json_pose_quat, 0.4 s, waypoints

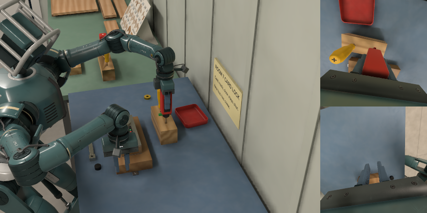R 417 -274 993, 0 1 -100, -96 -29 0, 22. L 548 91 1011, 0 1 -100, 26 -96 -2, 42. Base. Camera 621 -1318 1932, -6 83 -55, 100 5 -2
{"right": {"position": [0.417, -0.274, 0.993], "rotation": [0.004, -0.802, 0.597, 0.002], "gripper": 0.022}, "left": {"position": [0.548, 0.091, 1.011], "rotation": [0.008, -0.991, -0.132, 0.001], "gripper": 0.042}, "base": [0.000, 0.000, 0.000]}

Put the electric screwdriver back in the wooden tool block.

{"left": {"position": [0.549, 0.091, 1.003], "rotation": [0.002, -0.991, -0.132, 0.001], "gripper": 0.032}}
